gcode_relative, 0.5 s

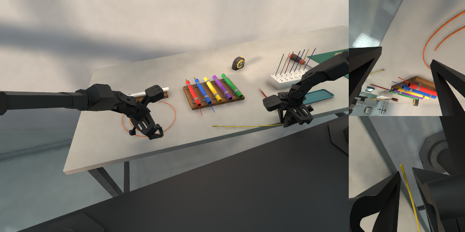R 242 -326 7, 1 1 -100, -97 25 0, 17. L 346 162 82, 9 -47 -88, 97 22 -2, 66. Camera -59 187 524, 70 -16 -70, -31 -95 -9

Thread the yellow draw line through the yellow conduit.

T1 G91 G1 X-0.4 Y-0.4 Z-1.1 A0.0 B0.0 C0.0 S0.0
